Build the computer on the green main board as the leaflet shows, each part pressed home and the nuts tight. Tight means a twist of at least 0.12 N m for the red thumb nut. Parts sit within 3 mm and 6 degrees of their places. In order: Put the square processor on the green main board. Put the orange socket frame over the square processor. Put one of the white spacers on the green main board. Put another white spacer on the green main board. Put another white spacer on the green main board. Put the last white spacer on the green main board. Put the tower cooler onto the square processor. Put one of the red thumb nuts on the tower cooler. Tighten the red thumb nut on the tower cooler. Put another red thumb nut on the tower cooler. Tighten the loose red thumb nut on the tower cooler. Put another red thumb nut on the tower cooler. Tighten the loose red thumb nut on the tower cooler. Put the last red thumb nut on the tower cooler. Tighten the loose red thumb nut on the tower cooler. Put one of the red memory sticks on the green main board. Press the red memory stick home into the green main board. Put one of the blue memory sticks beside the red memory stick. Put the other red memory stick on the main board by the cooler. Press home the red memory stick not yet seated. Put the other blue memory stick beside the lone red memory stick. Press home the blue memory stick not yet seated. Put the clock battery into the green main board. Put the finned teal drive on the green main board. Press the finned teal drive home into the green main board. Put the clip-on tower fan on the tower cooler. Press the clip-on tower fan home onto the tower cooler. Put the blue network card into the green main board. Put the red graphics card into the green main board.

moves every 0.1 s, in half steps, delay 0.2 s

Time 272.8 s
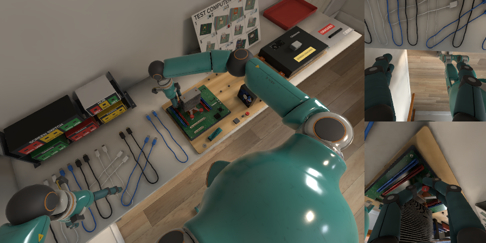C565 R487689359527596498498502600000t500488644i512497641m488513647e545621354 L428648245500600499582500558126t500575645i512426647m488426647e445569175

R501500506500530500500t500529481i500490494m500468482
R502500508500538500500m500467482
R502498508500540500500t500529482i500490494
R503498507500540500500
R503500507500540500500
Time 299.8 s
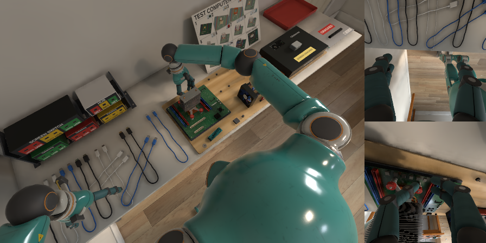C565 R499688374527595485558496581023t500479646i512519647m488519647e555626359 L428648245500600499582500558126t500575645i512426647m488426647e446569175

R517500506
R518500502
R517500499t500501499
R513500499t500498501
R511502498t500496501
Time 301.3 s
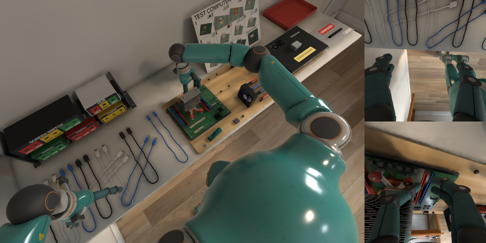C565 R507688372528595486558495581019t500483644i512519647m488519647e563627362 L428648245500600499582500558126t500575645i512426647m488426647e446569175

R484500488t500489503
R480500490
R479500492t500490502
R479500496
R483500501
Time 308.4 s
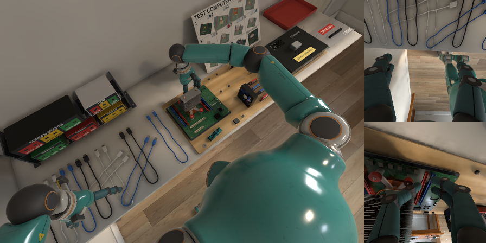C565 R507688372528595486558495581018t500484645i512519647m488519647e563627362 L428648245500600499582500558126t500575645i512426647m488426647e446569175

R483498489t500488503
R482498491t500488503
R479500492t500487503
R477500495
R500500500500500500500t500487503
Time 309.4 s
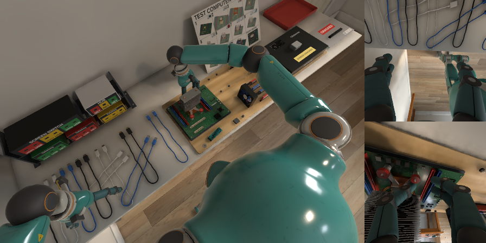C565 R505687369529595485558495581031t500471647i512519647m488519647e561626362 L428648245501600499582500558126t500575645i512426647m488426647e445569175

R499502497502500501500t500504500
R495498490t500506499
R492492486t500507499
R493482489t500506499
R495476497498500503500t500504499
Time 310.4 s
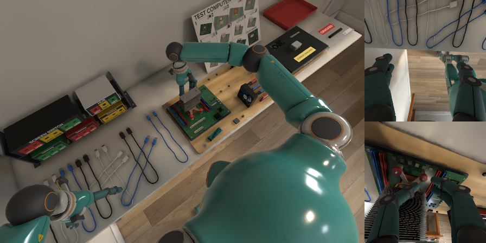C565 R499685368519596479554508584023t500479646i512519647m488519647e560627361 L428648245500600499582500558126t500575645i512426647m488426647e445569175

R503518499
R500512500
hold
R500500500
hold
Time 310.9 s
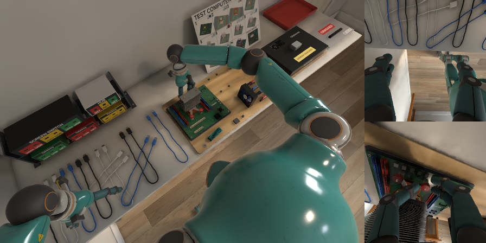C565 R499690368518596478553509584023t500479646i512519647m488519647e560629361 L428648245500600499582500558126t500575645i512426647m488426647e445569175

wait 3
Rt500505500i500495500m500495500
R501500503498502499500
Rt500505500i500495500m500495500
Ri500494500m500494500
R500500500501500498500t500500499i500494500m500494500
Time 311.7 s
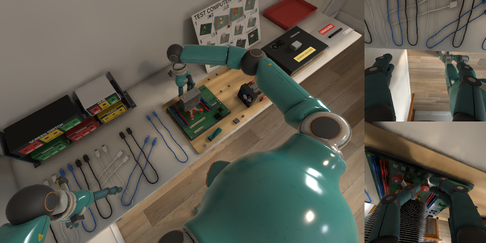C565 R499690368518596477554510584015t500483646i512515647m488515647e560629361 L428648245500600499582500558126t500575645i512426647m488426647e445569175

Ri500494500m500497500
R500500500i500494499m500500499
R500500500500502500500i500494500
Rt500511496i500493496m500490496
Rt500518493i500489494m500483494
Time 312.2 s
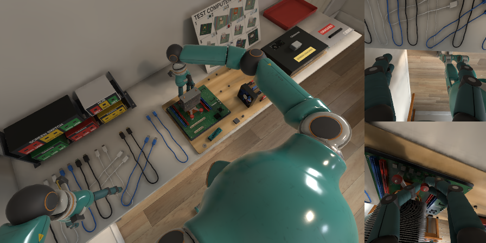C565 R499690369519596478554509584010t500482645i512507647m488513647e560629361 L428648245500600499582500558126t500575645i512426647m488426647e445569175

R500498500500510500500m500484494
R502498501500524500500t500519491m500482492
R502500504500534500500t500521489i500496498m500478489
R504500505500538500500t500524487i500495498m500475488
R503498507500540500500t500526485i500493497m500473486
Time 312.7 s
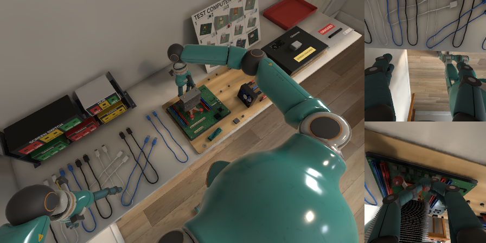C565 R499690368516595475566509575001t500487644i512498642m488511647e561629362 L428648245500600499582500558126t500575645i512426647m488426647e445569175

R505498508500540500500t500529482i500492496m500471484e523496508
R505498508502534501500t500530481i500492496m500470483
R505498508502524501500t500531480m500468482
R505498508500518500500i500496499m500468481
R505498508500516500500i500498500m500467481
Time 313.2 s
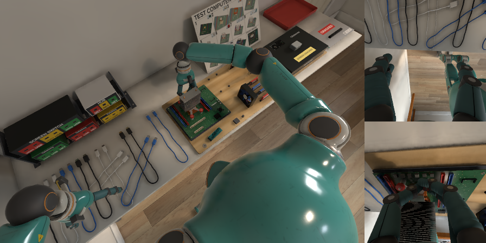C565 R499690368507595471585509552000t500488644i512493640m488511647e566630363 L428648245500600499582500558126t500575645i512426647m488426647e446569175

R505498508500514500500
R505498508500514500500
R506500509500520500500i500499500m500467480
R507500507503530499500i500500501m500466480
R507498507503538499500
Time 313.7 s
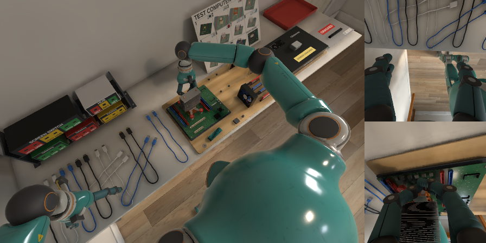C565 R499690368504595470591509540000t500488644i512493641m488511647e569630364 L428648245500600499582500558126t500575645i512426647m488426647e446569175

R509500508500540500500
R507500507500532500500i500502501m500466479
hold
R507500507500506500500
Ri500503502
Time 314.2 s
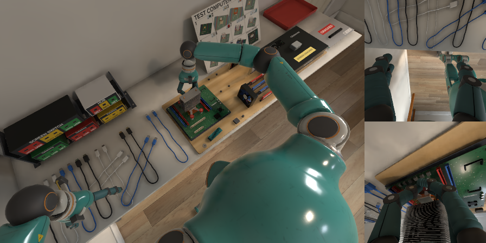C565 R499690368496595471599509515000t500488644i512493641m488511647e574631365 L428648245500600499582500558126t500575645i512426647m488426647e446569175

hold
R502500501500500500500t500531479i500504503m500465478
hold
R502500501
Ri500505503
R500500500500500500500
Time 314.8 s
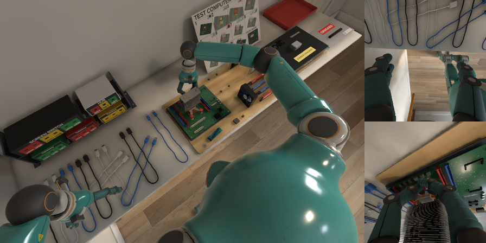C565 R499690368496595470599509515000t500489644i512493641m488511647e573631365 L428648245500600499582500558126t500575645i512426647m488426647e446569175

Ri500506504m500464477
hold
Rt500530479i500506504
R502500501t500522487i500505503m500473485
R505500503500504500500t500506497i500502501m500491497
R508500505502506501500t500498500i500502500m500501500
R508498505t500497500i500505501m500502500
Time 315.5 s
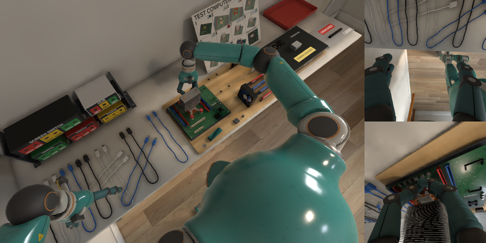C565 R499689368496595470599509515000t500488644i512493641m488512647e573631365 L428648245500600499582500558126t500575645i512426647m488426647e446569175

R507498504500504500500t500497500i500507501m500503500
Rt500497499i500509502m500505500
R500498500t500493500i500522504m500506500
R497492498500498500500t500493501i500526505
R493484496500496500500i500526504
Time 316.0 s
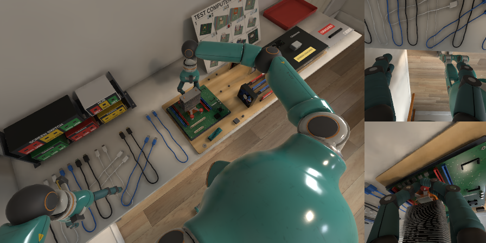C565 R500689369495595470599509512012t500480644i512503642m488517647e575631365 L428648245500600499582500558126t500575645i512426647m488426647e446569175

R490476501t500500501i500510502m500501500
R488472511t500504501i500499501
R481470526t500504500
R482468536500496500500t500504500i500497500m500495500
R511468528503480502500t500506500i500495500
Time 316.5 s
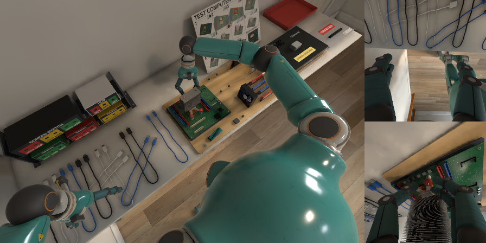C565 R497683371496595470599509514024t500479646i512521647m488519647e571628364 L428648245500600499582500558126t500575645i512426647m488426647e446569175

R550470515506460502500i500495500
R592478511511436502500i500495500
R617488513512420503500t500503499i500498499m500497499
R626492514511414505500t500501500i500498500m500499500e606478508
R625490513511412505500
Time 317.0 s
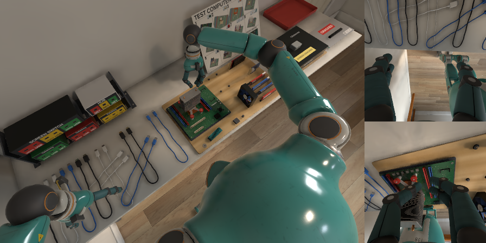C565 R514676377505597478583508556013t500485646i512515646m488514647e582623366 L428648245500600499582500558126t500575645i512426647m488426647e446569175

R625490513511412505500
R626492514507412507500
R628492515504412509500
R628490515502412511500
R626490514502412511500
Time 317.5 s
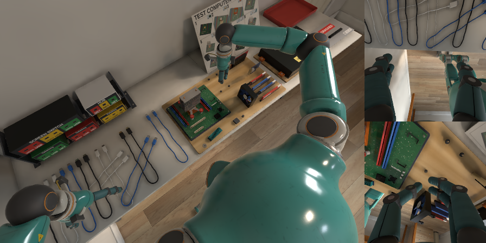C565 R545674381510599493523505597012t500485646i512514647m488514647e607618364 L428648245501600499582500558126t500575645i512426647m488426647e446569175

R624496514502414511500
R606518513501424510500
R583536510500440507500
R546542506500466504500
R514536504
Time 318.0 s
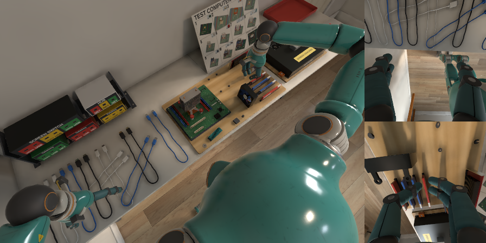C565 R578677385501600500447501585012t500485646i512514647m488514647e640604346 L428648245500600499582500558126t500575645i512426647m488426647e446569175

R499522502
hold
R500500500
hold
hold
hold
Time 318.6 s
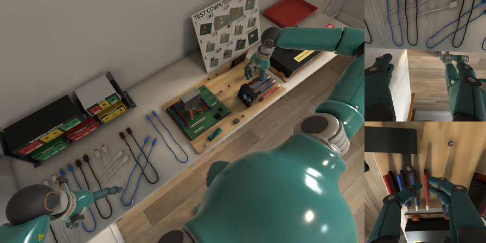C565 R579682385500600500443500582012t500485646i512514647m488514647e640605346 L428648245500600499582500558126t500575645i512426647m488426647e446569175

hold
R499518502
R498534503
R498540503500498500500
R499532502
R500522500
R500510500
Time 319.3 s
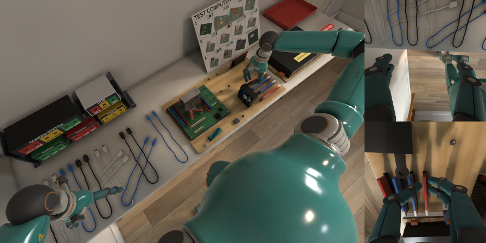C565 R579688386500600500442500582012t500485646i512514647m488514647e639608347 L428648245500600499582500558126t500575645i512426647m488426647e446569175

R501504498
hold
hold
Rt500505500i500496500m500495500
Ri500495500m500494500
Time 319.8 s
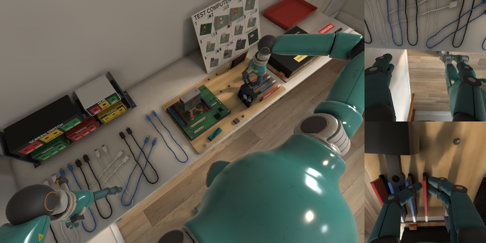C565 R579691386500600500442500582012t500485646i512514647m488514647e639609348 L428648245500600499582500558126t500575645i512426647m488426647e446569175

Rt500506500i500495500m500494500
Ri500495500
Rt500503498i500498499m500497498
Rt500508496i500495497m500493496
Rt500512494i500491496m500490495
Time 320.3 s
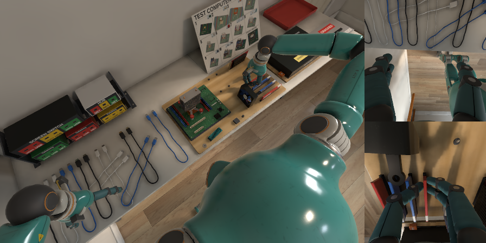C565 R579690386500600500442500582004t500489646i512510647m488510648e639608348 L428648245500600499582500558126t500575645i512426647m488426647e446569175

Rt500514494i500490496m500489496
Ri500491496
hold
Rm500489495
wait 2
R500496500
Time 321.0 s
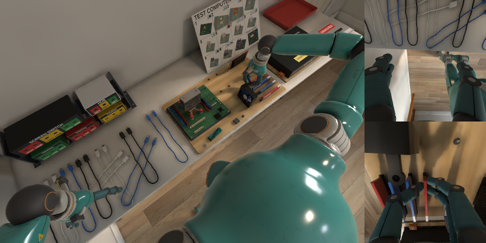C565 R579690386500600500442500582002t500490645i512509646m488509647e639609348 L428648245500600499582500558126t500575645i512426647m488426647e446569175

R500492500
R500484500
R500476500
R500454500
R498426499
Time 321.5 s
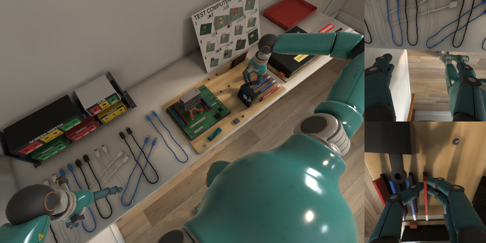C565 R579688386500600500442500582002t500490645i512509646m488509647e640607347 L428648245500600499582500558126t500575645i512426647m488426647e446569175

R495402497
R488396490500494500500
R465426473500468500500
R441464455500440500500e478504519
R420498440500424500500e464520534
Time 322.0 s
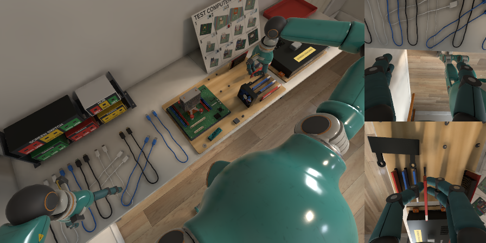C565 R577666384500600501439499579002t500490645i512509646m488509647e640601345 L428648245500600499582500558126t500575645i512426647m488426647e446569175

R410514433501418498500e453532544
R406524431500414500500e440540550
R406524431500416500500e428540549
R405526430500416500500
R406524431500414500500
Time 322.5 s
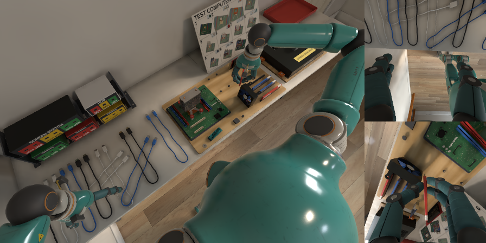C565 R557666369500600501403499525002t500490645i512509646m488509647e631607353 L428648245500600499582500558126t500575645i512426647m488426647e446569175

R407526429498414499500
R411526439500422500500
R421542469499450502500
R438554501499482502500
R456544513
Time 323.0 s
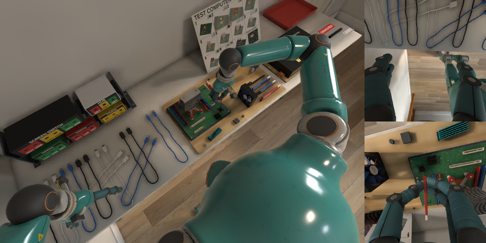C565 R532673350500600500414500449002t500490645i512509646m488509647e606620365 L428648245500600499582500558126t500575645i512426647m488426647e445569175

R472524511
R487508506
hold
hold
hold
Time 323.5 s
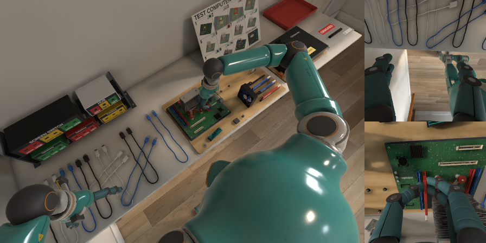C565 R521682351499600500418499442002t500490645i512509646m488509647e595627366 L428648245500600499582500558126t500575645i512426647m488426647e445568175

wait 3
R500504500501500503500
R502508501500498507500
R503510502499498509500
R503508502500498507500
R502506501500498504500
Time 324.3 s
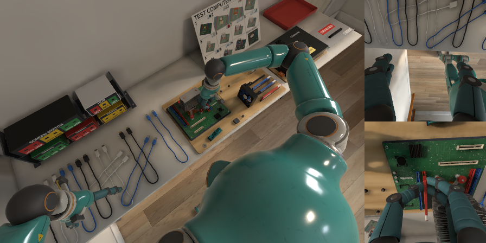C565 R522684352495600499419496442002t500490645i512509646m488509647e598628365 L428648245500600499582500558126t500575645i512426647m488426647e445569175

R500506500
R497508501
R498512499
R500512500
R500510500
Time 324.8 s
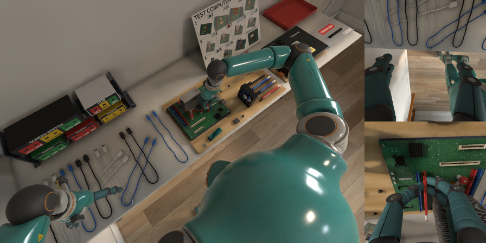C565 R521686352493600499419494441002t500490645i512509646m488509647e599629365 L428648245500600499582500558126t500575645i512426647m488426647e445568175

R500506500
R500500500
hold
hold
hold
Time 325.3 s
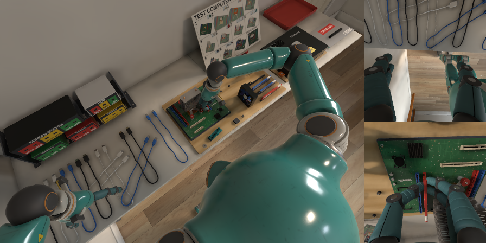C565 R522687352493600499419494441002t500490645i512509646m488509647e599629365 L428648245500600499582500558126t500575645i512426647m488426647e445569175

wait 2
Rt500509496i500494498m500493497
Rt500503499i500498499m500498499
Rt500499500i500501500m500501500
Rt500498500i500502500m500502500
Rt500496500i500503500m500503500
Rt500496500i500504500m500503500
Ri500503500m500503500
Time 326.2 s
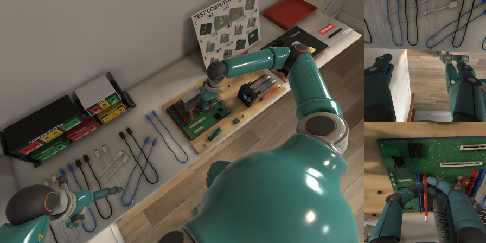C565 R522687352493600499419494441006t500488646i512511647m488511647e599629365 L428648245500600499582500558126t500575645i512426647m488426647e445568175

Ri500501500
R500498500
R500494500
R500486500
R500478500
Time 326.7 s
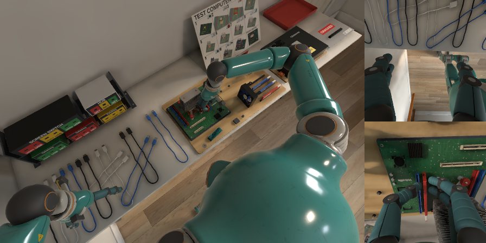C565 R522687352493600499419494441012t500485646i512514647m488514647e599629365 L428648245500600499582500558126t500575645i512426647m488426647e445568175

R501470503500496500500t500495500i500504500m500504500
R501464506497480501500t500490500i500510500m500510500
R502462508494460498500
R503466514491438499500
R503470518490420501500
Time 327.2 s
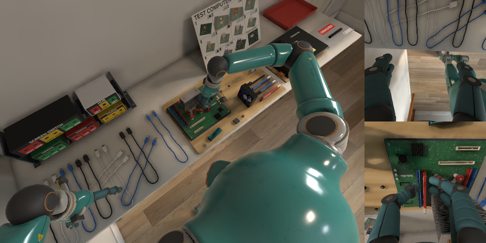C565 R522679352493600497426493433024t500479646i512519647m488520647e599625365 L428648245500600499582500558126t500575645i512426647m488426647e445568175

R504474519487410501500
R503474518487408501500
R501480517488408500500
R496494514490416501500
R481530504493446500500
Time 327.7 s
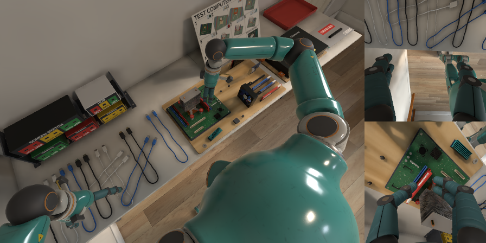C565 R523672357500599483492483402032t500475646i512524647m488524647e596624366 L428648245500600499582500558126t500575645i512426647m488426647e445568175

R469556497497478501500
R467550493500494500500
R473524495e474506500
R486506496
R497500498
